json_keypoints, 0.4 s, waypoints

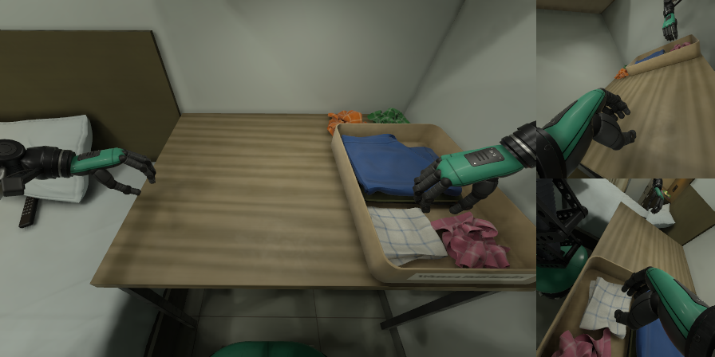R 391 -349 924, -8 -6 -100, 20 98 -8, 37, tips 15 21 124, 21 73 125, 4 72 125, -13 73 122, -27 75 109. L 489 311 880, 2 -48 -88, -52 75 -42, 31, tips 15 -23 124, 21 -70 125, 4 -70 125, -13 -71 122, -27 -72 109. Base. Head 0 39. Camera 149 0 1273, 68 0 -74, 0 -100 0
{"right": {"points": [400.4, -341.1, 1042.9, 385.7, -376.3, 925.7, 396.8, -321.1, 921.3], "thumb": [14.9, 21.0, 124.2], "index": [20.7, 72.8, 125.3], "middle": [4.1, 72.3, 125.1], "ring": [-12.9, 72.8, 121.8], "little": [-27.0, 75.4, 109.4]}, "left": {"points": [487.5, 368.7, 985.7, 476.1, 330.5, 869.7, 502.7, 292.3, 891.0], "thumb": [14.6, -23.5, 124.3], "index": [20.9, -69.6, 125.2], "middle": [4.2, -69.8, 124.9], "ring": [-12.7, -70.7, 121.8], "little": [-27.4, -72.3, 109.2]}, "base": [0.0, 0.0, 0.000], "head": [0.000, 0.680]}

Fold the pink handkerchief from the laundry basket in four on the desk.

{"right": {"points": [400.7, -382.7, 1029.9, 364.4, -430.2, 922.0, 397.0, -386.5, 906.7], "thumb": [15.0, 20.8, 124.2], "middle": [4.1, 71.8, 125.0], "ring": [-12.8, 72.3, 121.7], "little": [-27.0, 75.5, 109.4]}, "left": {"points": [487.5, 368.5, 985.6, 476.0, 330.5, 869.5, 502.8, 292.1, 890.8], "thumb": [14.8, -24.0, 124.4], "index": [20.9, -69.7, 125.1], "middle": [4.2, -70.4, 125.0], "ring": [-12.6, -70.7, 121.8], "little": [-27.4, -72.2, 109.3]}, "base": [0.0, 0.1, 0.000]}
